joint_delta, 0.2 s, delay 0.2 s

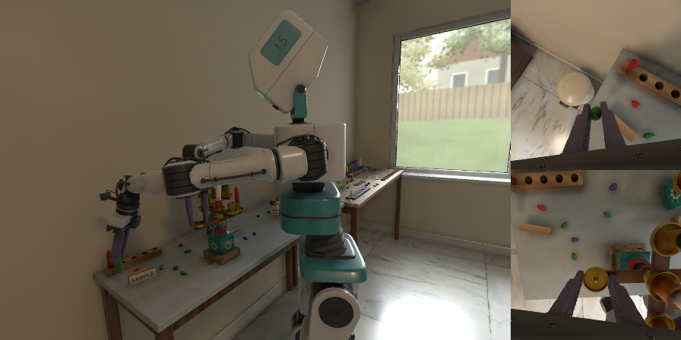R joints 97 11 -99 88 -83 83 -63, 447 2 186, 0 0 -100, -66 -75 0, 48. L joints 84 17 -96 53 77 -68 48, 678 160 115, 30 4 -95, 13 -99 0, 19. Torso joints 399. Base. Camera 73 907 528, 16 -97 -16, -99 -16 -4

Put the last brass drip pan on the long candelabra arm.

R500500500501500500500514 L500500500500500500500495 B500500500
